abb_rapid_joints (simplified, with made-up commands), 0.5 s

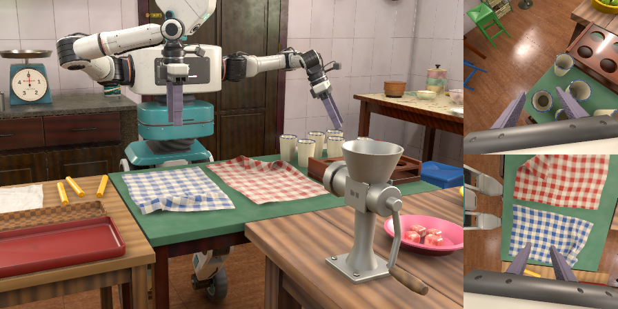R joints 107 31 -85 94 -74 102 -24, 451 -123 962, 0 0 -100, 100 0 0, 50. L joints 83 111 -76 130 71 -84 70, 322 551 881, 30 36 -88, 77 -64 0, 81. Torso joints 245. Base. Camera 1796 -519 1240, -89 38 -26, 39 92 1
T_ROB_R: MoveAbsJ [106.8,30.6,-84.9,94.1,-74.2,102.4,-23.9], v10, fine, tool0;
T_ROB_R: g_MoveTo 50.0;
T_ROB_L: MoveAbsJ [83.3,111.4,-76.3,129.9,70.7,-84.2,69.7], v10, fine, tool0;
T_ROB_L: g_MoveTo 80.6;
Set_torso [245.4];
Set_base [0.0,0.0,0.0];

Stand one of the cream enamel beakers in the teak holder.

T_ROB_L: MoveAbsJ [80.8,111.8,-80.6,130.4,66.9,-79.0,72.0], v60, fine, tool0;
